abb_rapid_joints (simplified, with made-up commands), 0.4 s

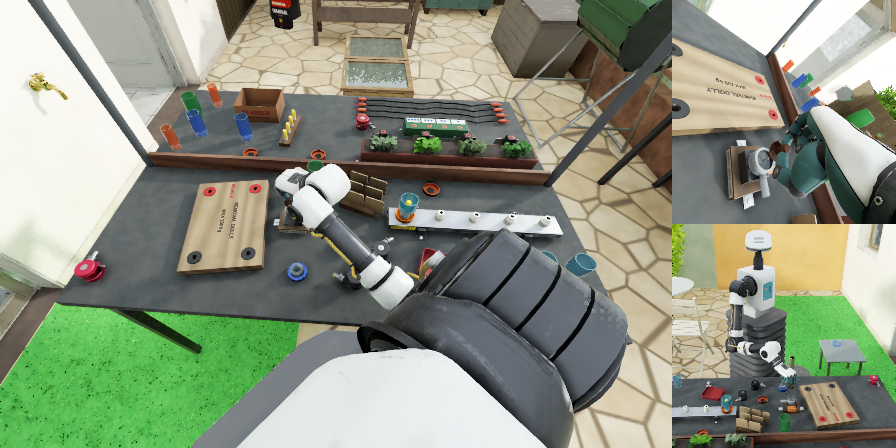R joints 3 17 109 14 -60 -5, 502 -309 935, 26 -9 -96, 96 16 24, 2, tips 18 34 106, 19 57 108, 6 44 64, -10 43 57, -21 41 52. Torso joints 437. Base. Head -43 54. Camera 45 -54 1530, 43 -40 -81, -68 -73 0
MoveAbsJ [3.0,17.0,108.9,14.1,-59.6,-4.9], v10, fine, tool0;
g_MoveTo 1.6;
Set_thumb [17.9,34.1,106.1];
Set_index [18.9,57.2,107.6];
Set_middle [6.4,44.4,64.1];
Set_ring [-9.7,42.7,57.0];
Set_little [-21.5,41.4,51.8];
Set_torso [436.9];
Set_base [0.0,0.0,0.0];
Set_head [-43.0,54.0];

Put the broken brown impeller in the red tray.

MoveAbsJ [-3.4,20.0,114.8,18.4,-50.3,-11.1], v80, fine, tool0;
g_MoveTo 0.0;
Set_thumb [17.9,35.6,105.1];
Set_index [18.9,54.2,106.7];
Set_middle [6.4,44.2,66.5];
Set_ring [-9.7,41.7,58.7];
Set_little [-21.5,40.5,53.5];
Set_base [0.0,-0.1,0.0];
